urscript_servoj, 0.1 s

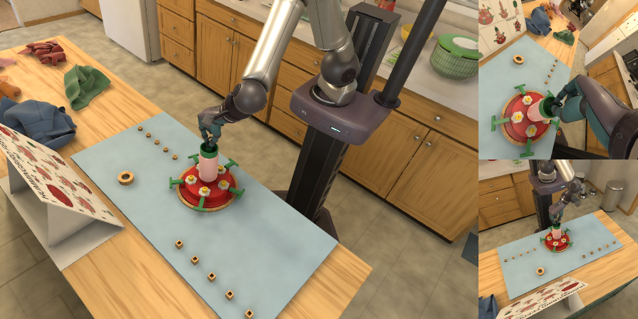R joints 31 32 33 106 -62 67 131, 479 -149 218, 1 -1 -100, -10 -99 1, 0, tips 15 37 123, 16 56 124, 6 44 71, -10 41 63, -21 39 57. Torso joints 797. Base. Camera 987 322 843, -58 -41 -71, -64 76 9
servoj([0.5391, 0.5654, 0.5769, 1.8560, -1.0742, 1.1752, 2.2925])
rq_move(255)
set_thumb([0.015, 0.037, 0.123])
set_index([0.016, 0.056, 0.124])
set_middle([0.006, 0.044, 0.071])
set_ring([-0.010, 0.041, 0.063])
set_little([-0.021, 0.039, 0.057])
set_torso([0.797])
set_base([0.000, 0.000, 0.0000])

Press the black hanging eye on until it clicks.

servoj([0.5415, 0.5591, 0.5786, 1.8545, -1.0596, 1.1768, 2.2757])
rq_move(254)
set_thumb([0.016, 0.043, 0.122])
set_index([0.017, 0.051, 0.123])
set_middle([0.006, 0.044, 0.070])
